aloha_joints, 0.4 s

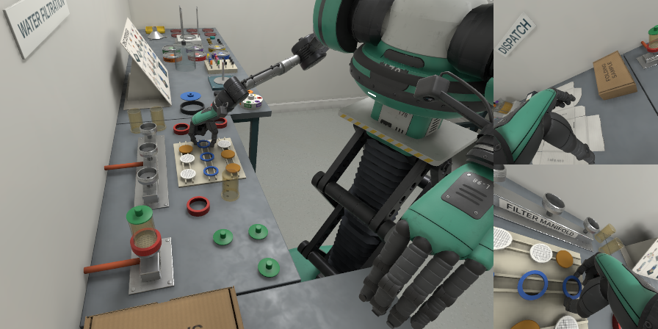R joints -37 43 17 121 10 -64 64, 321 -456 22, 1 -1 -100, 71 -71 2, 27, tips 15 17 124, 15 73 125, 7 44 71, -10 41 63, -22 39 57. L joints 102 82 -93 130 66 -69 52, 440 270 287, 1 0 -100, -100 0 -1, 96, tips 15 12 123, 21 -106 124, 4 -106 125, -13 -107 122, -28 -104 102. Torso joints 326. Camera 714 330 585, -48 -64 -60, -82 57 3
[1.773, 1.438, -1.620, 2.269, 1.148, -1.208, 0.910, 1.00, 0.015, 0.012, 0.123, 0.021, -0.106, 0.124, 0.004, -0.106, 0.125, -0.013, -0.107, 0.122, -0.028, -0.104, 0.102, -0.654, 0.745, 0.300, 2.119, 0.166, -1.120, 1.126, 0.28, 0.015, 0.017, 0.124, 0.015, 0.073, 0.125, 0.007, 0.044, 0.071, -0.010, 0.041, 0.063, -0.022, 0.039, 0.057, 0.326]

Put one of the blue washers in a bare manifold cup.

[1.773, 1.438, -1.620, 2.270, 1.148, -1.208, 0.910, 1.00, 0.015, 0.012, 0.123, 0.021, -0.106, 0.124, 0.004, -0.106, 0.125, -0.013, -0.107, 0.122, -0.028, -0.104, 0.102, -0.655, 0.746, 0.304, 2.124, 0.170, -1.124, 1.124, 0.12, 0.015, 0.021, 0.123, 0.015, 0.070, 0.125, 0.007, 0.044, 0.071, -0.010, 0.040, 0.063, -0.021, 0.039, 0.057, 0.326]
